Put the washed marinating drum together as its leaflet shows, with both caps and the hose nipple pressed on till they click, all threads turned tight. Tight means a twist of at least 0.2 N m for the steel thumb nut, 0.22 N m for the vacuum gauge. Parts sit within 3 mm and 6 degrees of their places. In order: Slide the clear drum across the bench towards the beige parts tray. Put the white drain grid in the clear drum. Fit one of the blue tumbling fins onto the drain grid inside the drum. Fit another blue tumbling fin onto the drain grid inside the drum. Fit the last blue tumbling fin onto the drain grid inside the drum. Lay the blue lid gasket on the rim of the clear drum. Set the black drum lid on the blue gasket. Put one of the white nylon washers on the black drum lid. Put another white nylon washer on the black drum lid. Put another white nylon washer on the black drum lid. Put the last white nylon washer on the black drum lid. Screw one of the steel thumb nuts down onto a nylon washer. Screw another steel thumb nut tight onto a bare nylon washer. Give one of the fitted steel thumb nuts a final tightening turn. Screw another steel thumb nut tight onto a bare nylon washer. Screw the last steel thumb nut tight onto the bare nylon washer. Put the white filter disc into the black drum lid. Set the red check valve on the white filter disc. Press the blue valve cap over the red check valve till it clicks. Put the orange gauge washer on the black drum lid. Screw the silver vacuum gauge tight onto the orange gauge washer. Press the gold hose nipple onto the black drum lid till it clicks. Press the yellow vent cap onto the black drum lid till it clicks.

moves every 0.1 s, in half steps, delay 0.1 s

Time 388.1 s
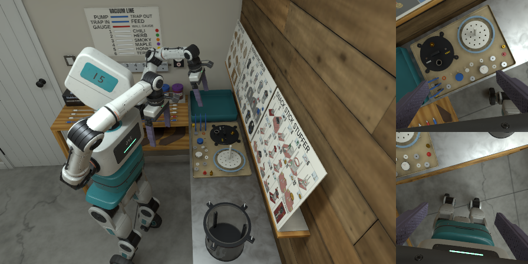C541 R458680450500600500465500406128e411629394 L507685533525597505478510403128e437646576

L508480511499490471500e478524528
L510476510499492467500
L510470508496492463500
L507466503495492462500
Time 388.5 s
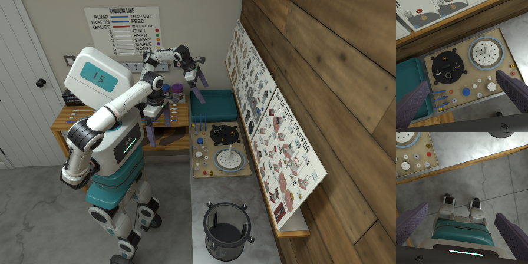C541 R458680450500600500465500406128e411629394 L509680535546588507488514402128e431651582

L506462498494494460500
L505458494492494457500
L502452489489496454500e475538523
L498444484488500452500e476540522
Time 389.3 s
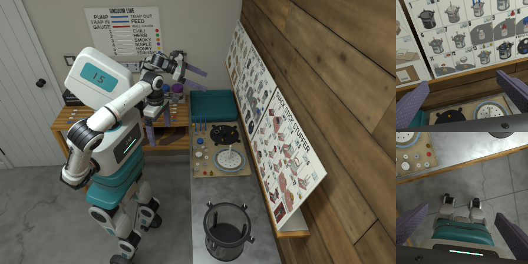C541 R458680450500600500465500406128e411629394 L510659531592539499496506400128e422669592

L540438494540528460500e506546513
L541442493546526458500e509542509
L543446482545526456500e516542508
L544456459537530459500e526538506
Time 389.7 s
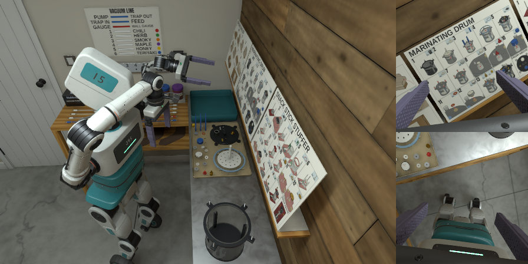C541 R458680450500600500465500406128e411629394 L518645529598510485482537409128e423678595

L544470435523534464500e537530501
L538484419510538469500e538524498
L529498413502542474500e534518496
L519506413497544478500
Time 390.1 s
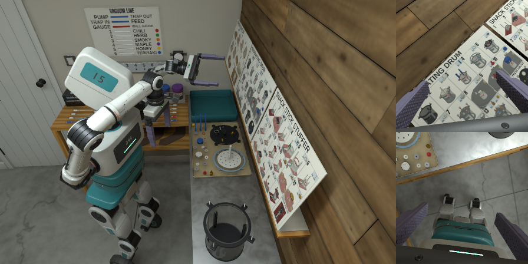C541 R458680450500600500465500406128e411629394 L528638516591488460474559424128e431685596

L509512415493544480500
L500518420493542480500
L490524424492542479500
L480528431492542479500
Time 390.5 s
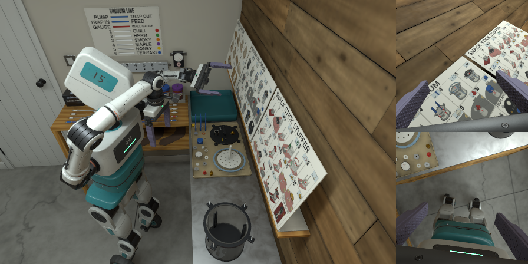C541 R458680450500600500465500406128e411629394 L530640497570474434461563433128e439689594

L467532435492542479500
L451532441493540473500
L432522448496538459500
L398506449501536436500
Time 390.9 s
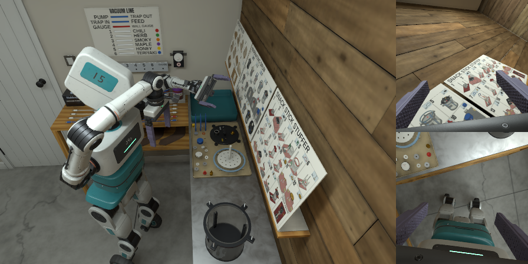C541 R458680450500600500465500406128e411629394 L523647483541459418453567443128e447694592

L368492451507528409500
Re500502500 L351488456509518391500e537506479
L351498463505514386500e536494482
Re500500500 L359516470504514387500e534488479
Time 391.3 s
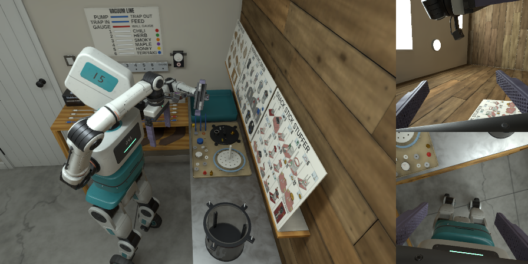C541 R458680450500600500465500406128e411629394 L497647472493453412494588453128e455698588

Re500502500 L373540477502516391500e532482480
L386556485501520394500e529480479
L402570493502522398500e527476479
L422582501503526403500e523470481
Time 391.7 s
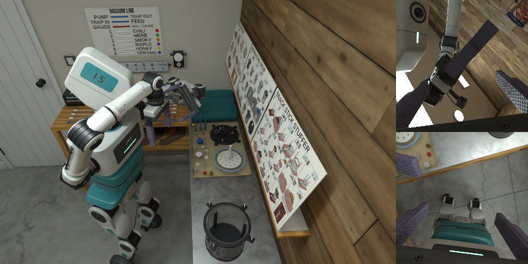C541 R458680450500600500465500406128e411629394 L468655467452479415557566451128e462694583

L440588508503528407500e522468479
L460590516505530413500e519464479
L479590522508532418500e516464481
L496584530509532423500e512462482
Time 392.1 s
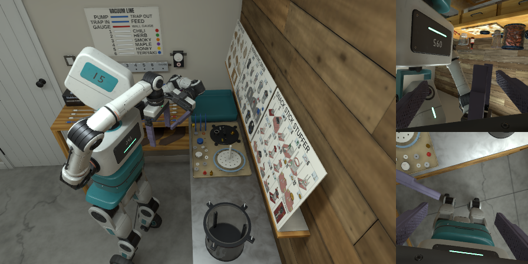C541 R458680450500600500465500406128e411629394 L455674468435522427576517438128e466688579

L510578535513532428500e507462485
L523568540514530434500e504460485
L533558543516530440500e502462486
L537548545520528445500e501464487
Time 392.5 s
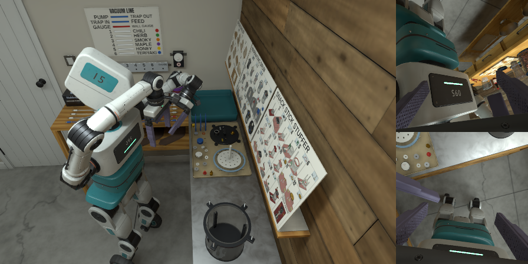C541 R458680450500600500465500406128e411629394 L456692476444563446559484421128e468679576

L541538547520526449500e496462488
L543528548519526455500e493464490
L546520548521524461500e494468492
L545512547521520463500e495470489
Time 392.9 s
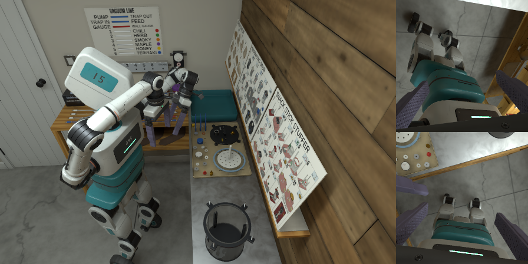C541 R458680450500600500465500406128e411629394 L465700486464587466533478408128e467672574

L541504544521516468500e491472494
L537500542519514472500e491476494
L534496537517514476500e491478494
L529494534518510480500e492480496
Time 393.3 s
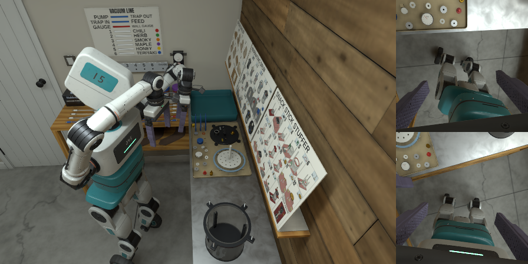C541 R458680450500600500465500406128e411629394 L475702496484597484515487402128e465666573

L524492530516508484500e494482495
L519492523512508486500e493486497
L515492518509506489500e494490499
L510494515507502493500e496492498
